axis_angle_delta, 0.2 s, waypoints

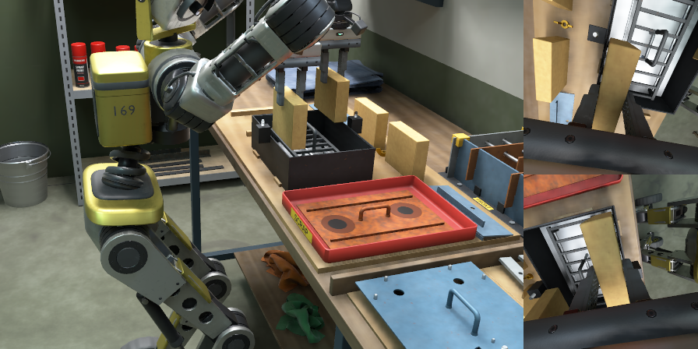R 274 -136 201, 0 0 -100, -100 -1 0, 32. L 425 -7 202, 0 0 -100, -100 -1 0, 32. Base. Camera -150 -1295 601, 27 86 -43, 96 -29 2

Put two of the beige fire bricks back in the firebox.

right position: -0.2 -0.1 -4.0; rotation: -0.87 0.44 0.23 0.1; gripper: 0.0
left position: 0.1 0.2 -4.0; rotation: -0.95 0.30 0.02 0.2; gripper: 2.1
base: 0.0 0.0 0.0
